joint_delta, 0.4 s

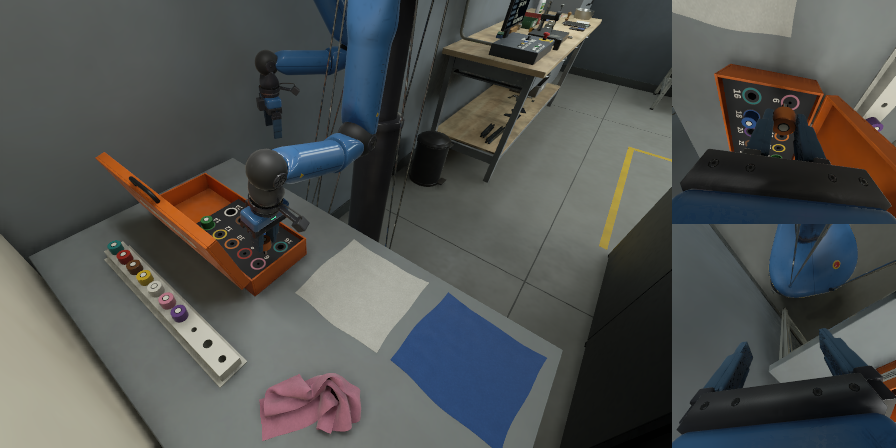R joints -3 -41 137 0 -96 3, 191 -210 132, 0 0 -100, 0 100 0, 94. L joints 29 -4 113 12 -109 -90, 382 332 142, 8 -18 -98, 91 42 0, 31. Torso joints 845. Base. Camera 474 871 701, -33 -64 -69, -90 43 4

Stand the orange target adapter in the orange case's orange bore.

R500501499500499500500 L364512488501527634469 B500500500
